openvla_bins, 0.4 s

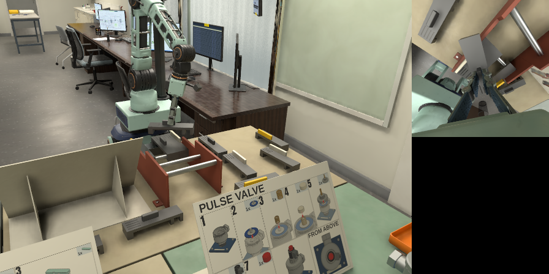R -143 -73 1381, -21 88 43, -5 43 -90, 12. Base. Camera 1557, 2 -91 -42

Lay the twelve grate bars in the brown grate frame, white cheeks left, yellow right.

106 132 121 127 180 153 0 128 128 128
